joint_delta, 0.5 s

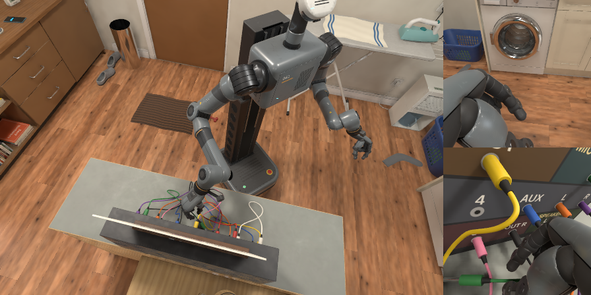R joints -29 29 20 119 3 -83 88, 315 -588 75, 20 3 -98, -7 -100 -5, 4, tips 17 32 124, 25 61 125, 6 44 75, -13 40 66. L joints -13 25 -26 126 -19 -80 115, 482 239 87, 48 -30 -83, -35 -93 14, 12, tips 17 -27 123, 25 -66 125, 6 -44 75, -13 -40 67. Torso joints 716. Base. Camera 594 -684 1076, -43 31 -85, 52 85 5

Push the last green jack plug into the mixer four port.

R542517450444465475509500t500499500i500500500m500500500r500500500 Lt500501500i500500500m500500499r500500500 B500500500
